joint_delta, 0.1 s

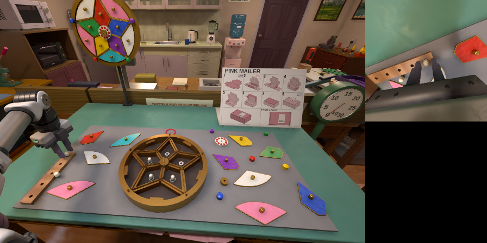R joints -84 100 87 64 83 97 117, 642 497 903, 0 0 -100, 99 -14 0, 26. Torso joints 532. Base. Head 4 35. Camera 258 6 1341, 82 6 -57, 7 -100 0

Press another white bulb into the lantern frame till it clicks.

R498494504505504493498500
